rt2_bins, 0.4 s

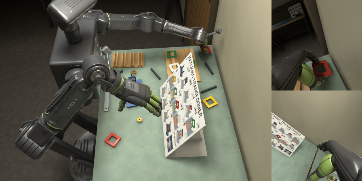R 287 -400 499, 0 0 -100, 100 0 0, 96, tips 15 -12 123, 21 106 124, 4 106 125, -13 107 122, -28 104 102. L 667 348 56, 29 3 -96, 9 -100 -1, 52, tips 15 -14 125, 24 -78 125, 6 -85 125, -10 -41 57, -22 -41 52. Base. Camera 316 -944 1234, -4 64 -77, 100 -1 -6

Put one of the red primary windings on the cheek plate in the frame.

0 128 128 128 128 128 128 0 128 128 128 128 128 128 128 128 128 128 128 128 128 128 128 119 127 133 128 126 121 155 128 128 128 128 128 128 128 128 128 127 127 126 128 127 127 128 128 128
